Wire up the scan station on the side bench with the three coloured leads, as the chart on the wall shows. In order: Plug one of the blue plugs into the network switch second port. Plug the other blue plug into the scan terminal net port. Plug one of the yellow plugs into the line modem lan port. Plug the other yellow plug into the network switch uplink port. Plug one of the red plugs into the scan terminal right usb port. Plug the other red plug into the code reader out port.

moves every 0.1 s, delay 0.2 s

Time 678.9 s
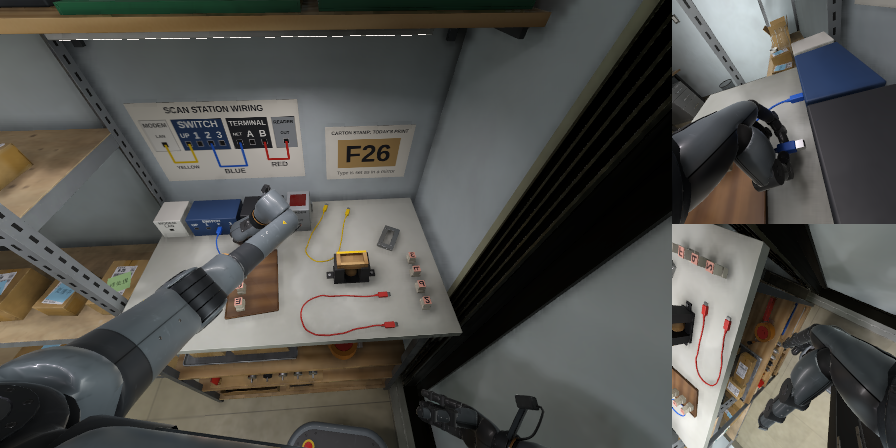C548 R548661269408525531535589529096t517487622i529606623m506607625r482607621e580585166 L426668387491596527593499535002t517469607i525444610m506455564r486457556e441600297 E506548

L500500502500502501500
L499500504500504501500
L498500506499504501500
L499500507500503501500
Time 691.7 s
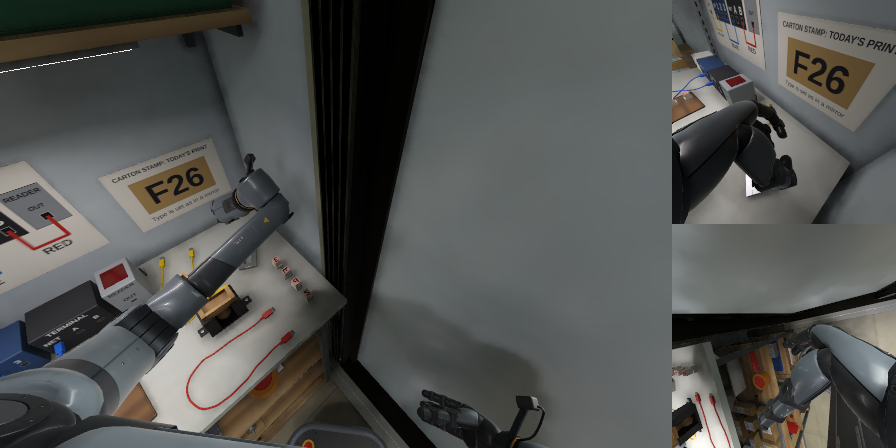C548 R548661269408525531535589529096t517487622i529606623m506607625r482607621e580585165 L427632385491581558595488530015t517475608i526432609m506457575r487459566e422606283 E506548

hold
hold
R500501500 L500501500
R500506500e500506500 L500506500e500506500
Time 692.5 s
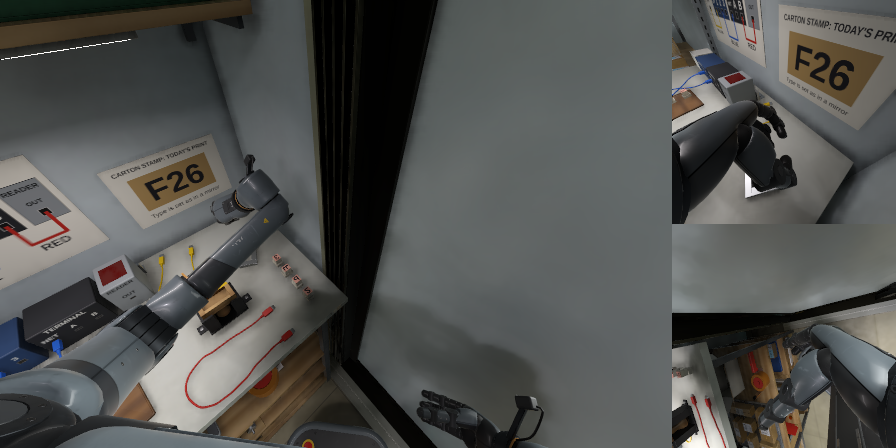C548 R548661269409525531535589529096t517487622i529606623m506607625r482607621e580584166 L427633385492581558595488530015t517475608i526432609m506457575r487459566e422606283 E506548

R500510500e500512499 L500510500e500513500
hold
hold
hold
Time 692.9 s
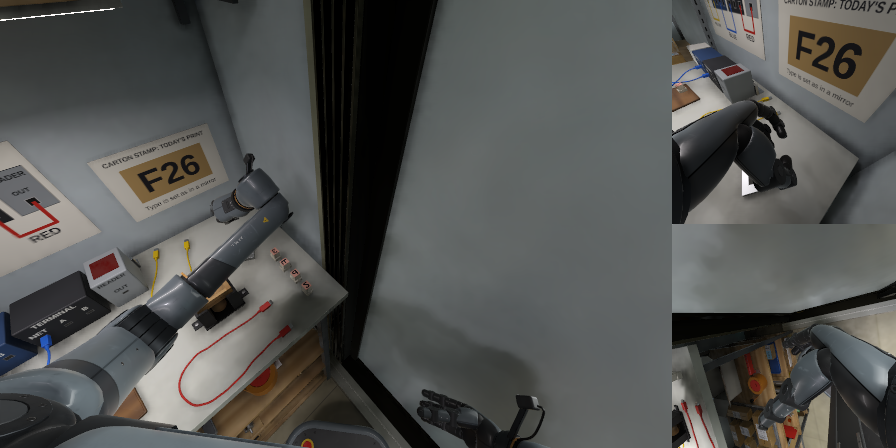C548 R548660269408525531535589529096t517487622i529606623m506607625r482607621e580585165 L427632385492581558595488530015t517475608i526432609m506457575r487459566e422606283 E506548

hold
E502500
E517503
E545507
E579513
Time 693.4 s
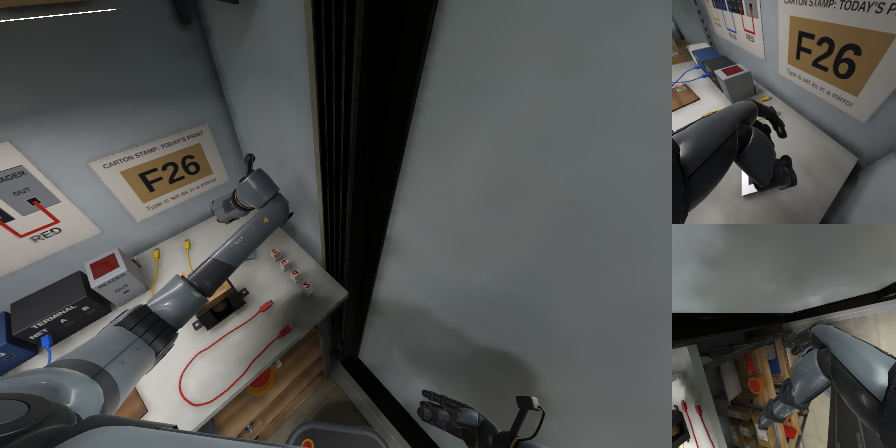C548 R548661268409525533535589529096t517487622i529606623m506607625r482607621e579585164 L430632386493581558595488529015t517475608i526432609m506457575r487459566e423607285 E507548

E609517
E626520
E628520
E614518
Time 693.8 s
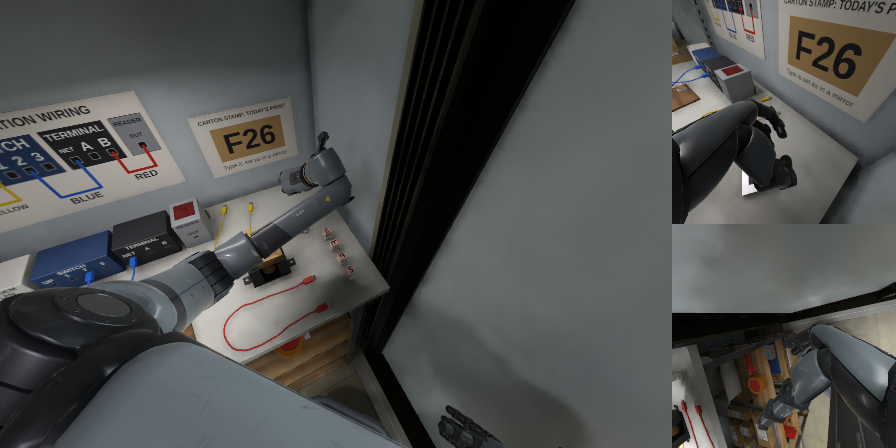C552 R560659248430525566544589512096t517487622i529606623m506607625r482607621e546584140 L498631403516581556599488488015t517475608i526432609m506457575r487459566e452605312 E530551

E587514
E551509
hold
hold
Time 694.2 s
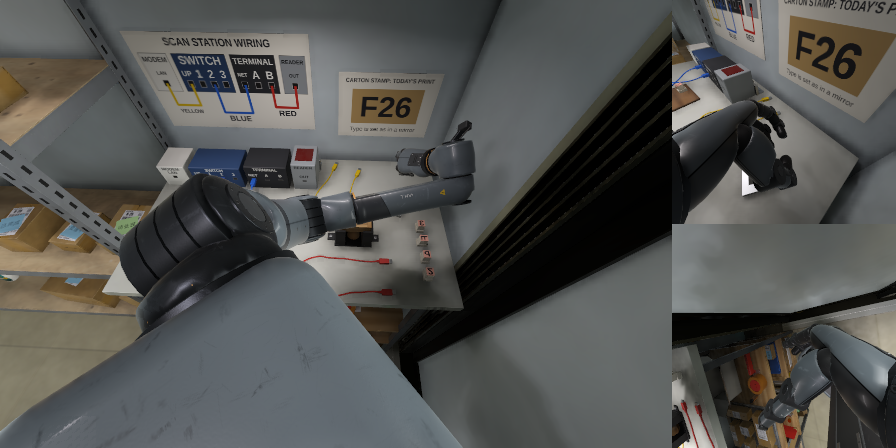C555 R562658225461525589545589494096t517487622i529606623m506607625r482607621e507582131 L565630392537581545586488451015t517475608i526432609m506457575r487459566e488604327 E553555

hold
hold
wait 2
L494502503500499500500
L487505507500497500500
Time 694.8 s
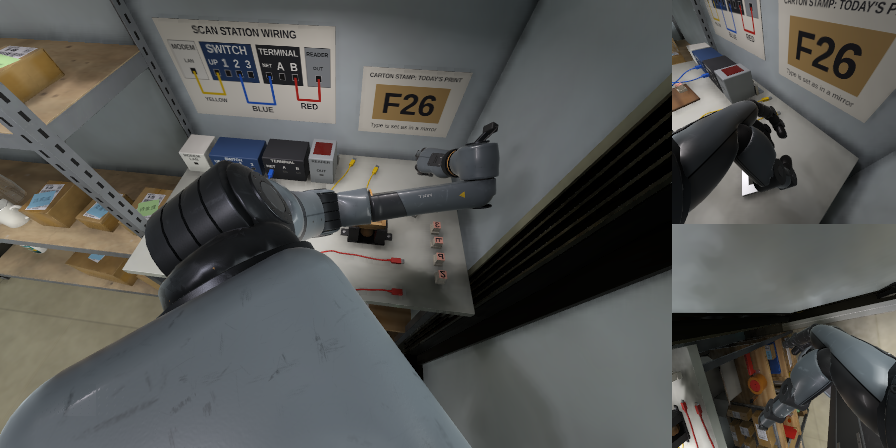C556 R561658222466525590545589492096t517487622i529606623m506607625r482607621e502582131 L573630389539581544584488447015t517475608i526432609m506457575r487459566e492604327 E556556

L477508513500495500500
L468511517500493500500
L463513520500492500500e478502502
L460513522499491500500e478500503
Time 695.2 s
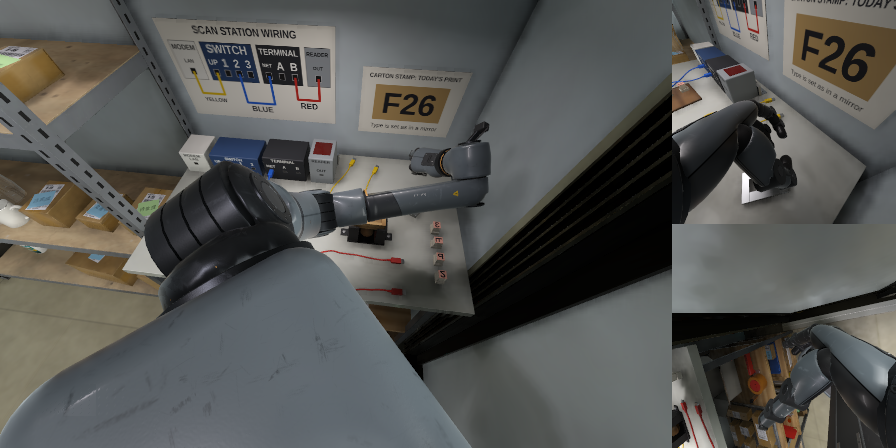C556 R561658222466525590545589492096t517487622i529606623m506607625r482607621e502582131 L568632392537581545586488450015t517476608i526432609m506457575r487459566e489605327 E556556

L460513522498491501500
L460514522497492503500
L460514522495491504500
L460513522493491505500
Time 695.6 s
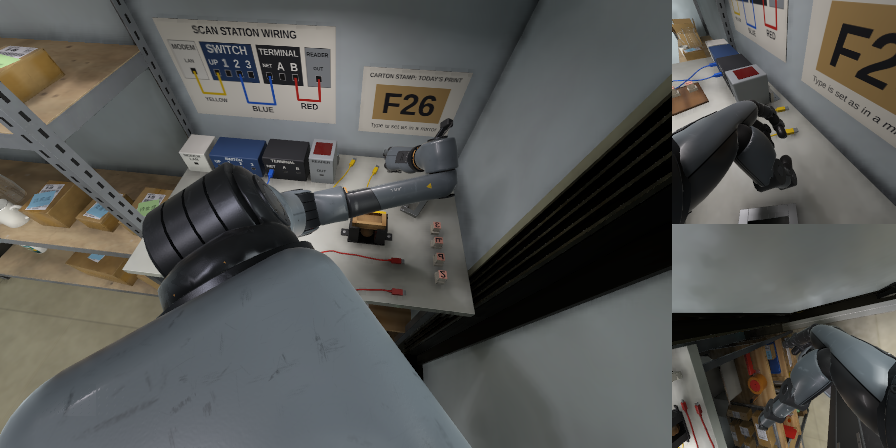C556 R561658222466525590545589492096t517487622i529606623m506607625r482607621e503582131 L551637401531582548592488462015t517476608i526432609m506457575r487459566e480605328 E556556

L461513522490492506500e496492509
L463513521488492507500e500490511
L467513519489492506500e505491510
L473514515490494505500e507492508
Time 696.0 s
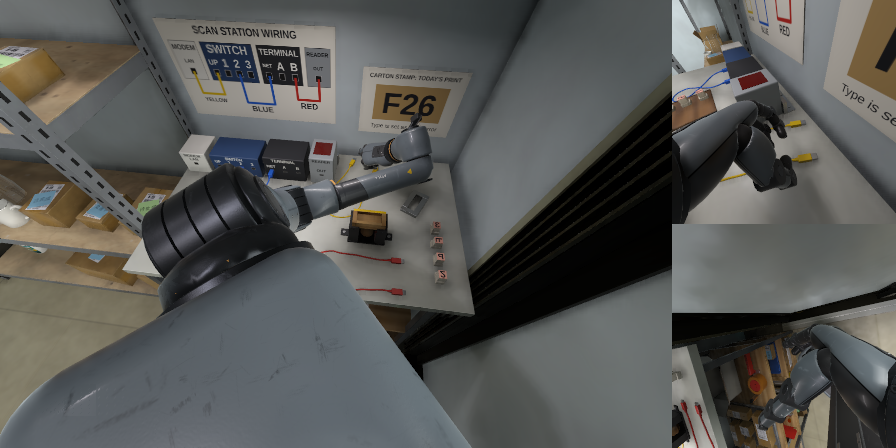C556 R561658222466525590545589492096t517487622i529606623m506607625r482607621e502582131 L530644412517590540597492477015t517476608i526432609m506457575r487459566e477602331 E556556

L483516509493497504500
L494515503
L499509500
hold
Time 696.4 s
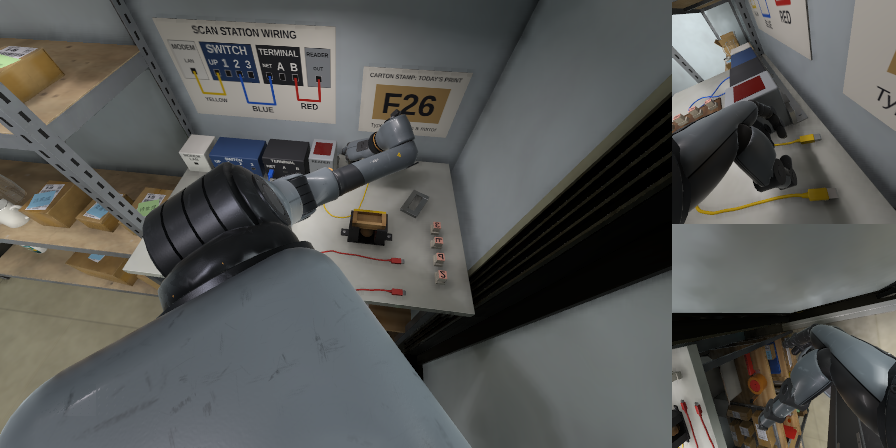C556 R561658222466525590545589492096t517487622i529606623m506607625r482607621e502582131 L520650417509595530599496485015t517476608i526432609m506457575r487459566e479600333 E556556

L500500500500499500500
hold
hold
hold
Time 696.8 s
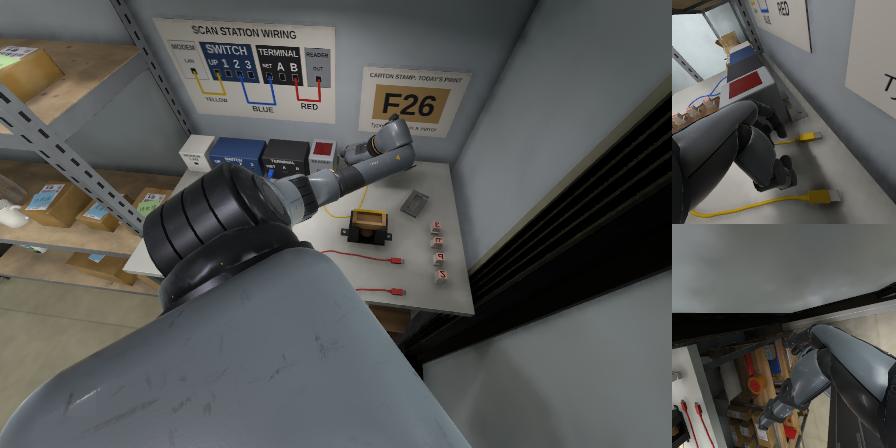C556 R561658222466525590545589492096t517487622i529606623m506607625r482607621e502582131 L520653417508595530599496485015t517476608i526432609m506457575r487459566e480601333 E556556

L498505505499499501500t500503500i500497500
L496511512498498503500
L496516517498498504500
L496519519497498504500i500499500
